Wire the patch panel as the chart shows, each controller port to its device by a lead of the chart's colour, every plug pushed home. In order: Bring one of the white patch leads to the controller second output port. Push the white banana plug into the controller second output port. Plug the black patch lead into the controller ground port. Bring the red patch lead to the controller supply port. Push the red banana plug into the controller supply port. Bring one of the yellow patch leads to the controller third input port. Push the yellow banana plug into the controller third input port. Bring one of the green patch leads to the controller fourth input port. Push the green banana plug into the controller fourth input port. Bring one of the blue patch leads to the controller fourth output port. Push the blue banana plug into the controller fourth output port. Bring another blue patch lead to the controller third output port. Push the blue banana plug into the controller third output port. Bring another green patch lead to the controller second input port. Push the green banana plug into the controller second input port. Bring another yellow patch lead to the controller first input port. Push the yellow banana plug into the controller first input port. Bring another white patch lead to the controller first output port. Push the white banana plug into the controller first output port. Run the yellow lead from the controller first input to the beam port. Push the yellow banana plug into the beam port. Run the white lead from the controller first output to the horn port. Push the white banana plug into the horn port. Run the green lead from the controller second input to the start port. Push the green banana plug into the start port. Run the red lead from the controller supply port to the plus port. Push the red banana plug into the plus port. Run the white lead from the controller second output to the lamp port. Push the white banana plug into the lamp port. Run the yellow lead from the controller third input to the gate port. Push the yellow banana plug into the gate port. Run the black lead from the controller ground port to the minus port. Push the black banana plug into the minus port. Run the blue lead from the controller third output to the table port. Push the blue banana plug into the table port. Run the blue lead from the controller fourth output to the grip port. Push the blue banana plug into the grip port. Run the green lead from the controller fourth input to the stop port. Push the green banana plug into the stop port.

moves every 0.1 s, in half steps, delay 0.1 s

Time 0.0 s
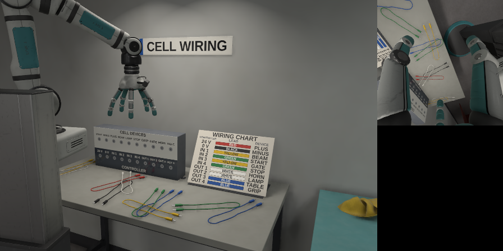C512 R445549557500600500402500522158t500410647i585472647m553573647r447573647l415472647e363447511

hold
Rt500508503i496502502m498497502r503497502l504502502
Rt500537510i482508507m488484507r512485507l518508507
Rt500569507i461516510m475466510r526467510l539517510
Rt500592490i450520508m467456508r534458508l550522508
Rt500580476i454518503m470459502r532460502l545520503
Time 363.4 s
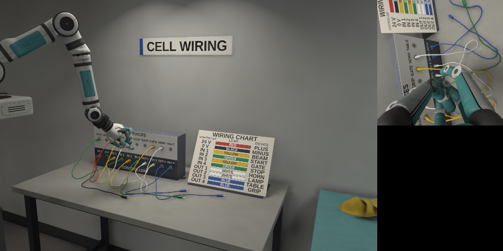C512 R426606626566571526425557534021t500528598i513496647m493489622r492511646l474492609e366462598

R458540444499564498500
R464556450498564499500
R471568461498564501500
R475580468500564500500
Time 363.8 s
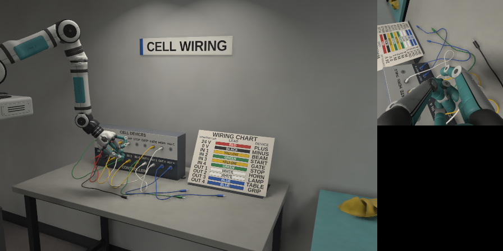C512 R419617614570571493449557564021t500528598i513496647m493489622r492511646l474492609e364472610

R476590470500564500500
R479596473500558500500
R483594478500546500500
R486584483500530500500
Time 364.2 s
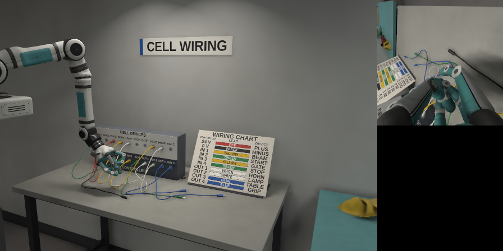C512 R415635609563571467476557579021t500528598i513496647m493489622r492511646l474492609e365487618

R492564488500514500500
R496540495
R499518498
hold
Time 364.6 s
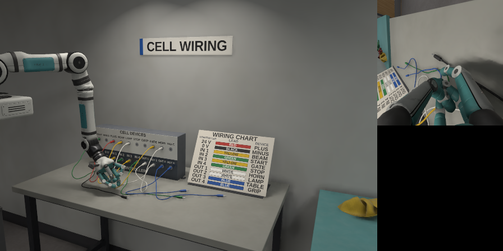C512 R413647607559571461484557580021t500528598i513496647m493489622r492511646l474492609e366502621

hold
hold
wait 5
R508510485
R515524473500498500500
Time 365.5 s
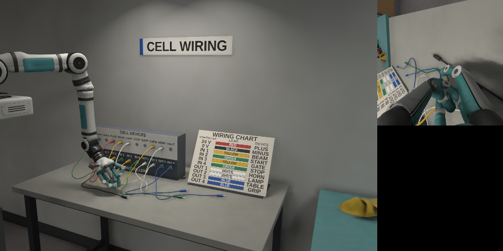C512 R414648606559571462484557580021t500528598i513496647m493489622r492511646l474492609e367503620

R520536464500496500500
R520542464500494500500
R513534475
R505520490
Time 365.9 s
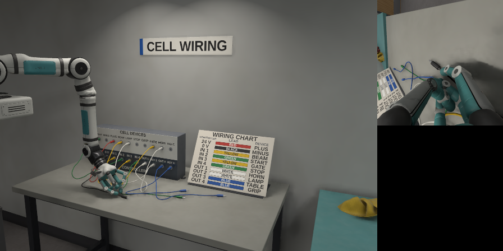C512 R417655600560571463482558580021t500528599i513496647m493489621r492511646l474492609e371509616

R499508498
R499506498i505503502r501505502
Ri509505503r502509504
Ri512507504r503512504
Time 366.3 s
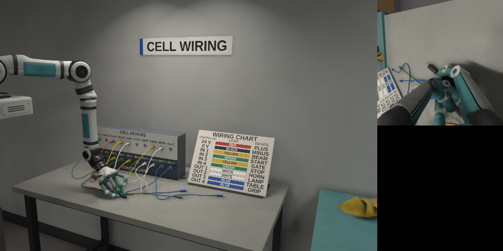C512 R418657599561570463482558580019t500529598i510493645m493489622r491508645l474492609e372512615

Ri514506504r503514504
Ri515506505r501516505
hold
hold
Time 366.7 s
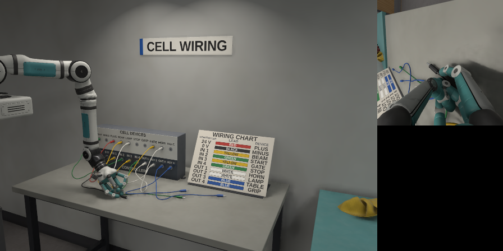C512 R419657599561570463482558580019t500528598i512495646m493489622r493509645l474492609e372512615

Ri493503498r506493497
Ri488505492r508490492
hold
Ri494504495r504495495
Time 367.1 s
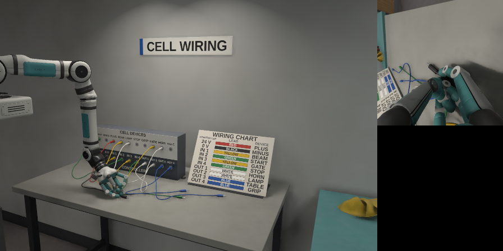C512 R418658599561570463482558580016t500529598i507495643m493489622r495504643l474492609e372512615

Ri492505494r506494494
Ri491505494
Ri491505493
hold
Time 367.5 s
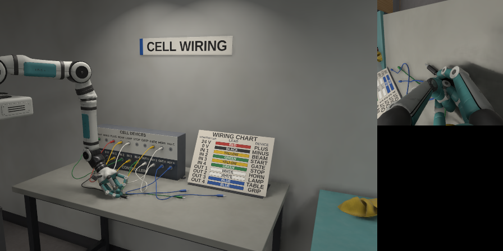C512 R418658599560571463481557580016t500528598i505495642m493489622r495503642l474492609e372512615

hold
R499480498
R498458501500498500500
R493432511500490500500
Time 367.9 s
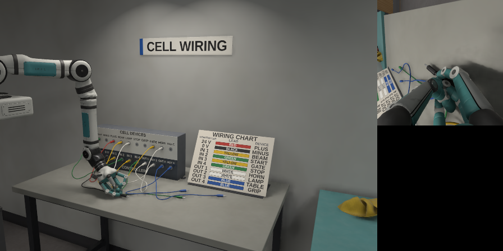C512 R418655599560571463481557580015t500528597i505495642m493489622r495503642l474492609e372511615

R483412520500482500500
R474396531500472500500
R468388539500464500500
R463388543500458500500
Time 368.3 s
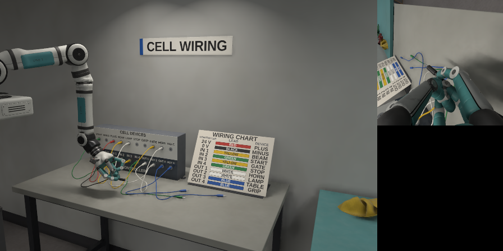C512 R414635605565571474468557576015t500528598i505495642m493489622r495503642l474492609e369492616

R458392546499452498500
R445402552499448498500
R430414557500448500500
R414436560500446500500
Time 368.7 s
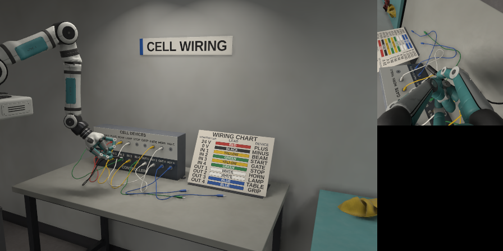C512 R404613617571571499443558559015t500528598i505495642m493489622r495503642l474492609e358469615

R404456561502444499500
R396478563502442499500
R395494566500442500500
R401502574501444502500
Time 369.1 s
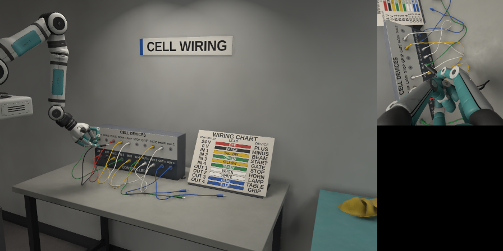C512 R382605631565571528424558531015t500528598i505495642m493489622r495503642l474492609e346459617

R413506585502444501500
R439510600502446501500
R466512613501450502500
R491516620500454500500
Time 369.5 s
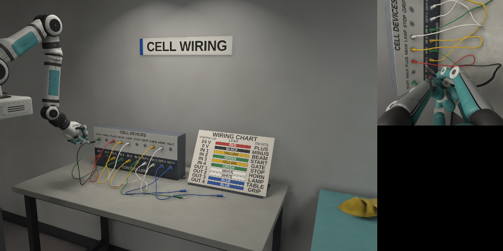C512 R365606652549571551418557499015t500528598i505495642m493489622r495503642l474492609e337460623

R510522620500458500500
R521528611501464502500
R527530594501474502500
R525530570502486501500
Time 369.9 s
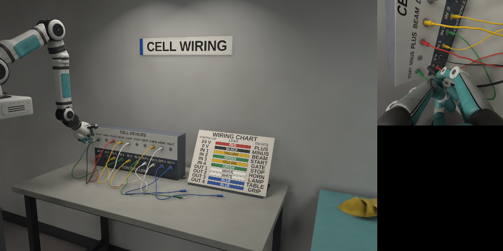C512 R367612677533571562422557476015t500528598i505495642m493489622r495503642l474492609e339465626

R520526546
R513514521
hold
hold
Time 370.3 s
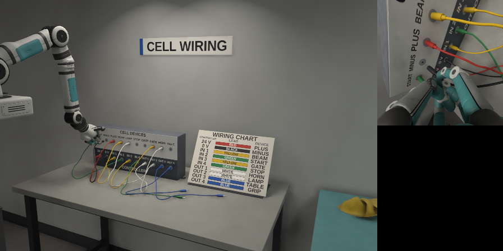C512 R370616686530571564422557474015t500528599i505495642m493489621r495503642l474492609e342472629

hold
R500500500
hold
hold
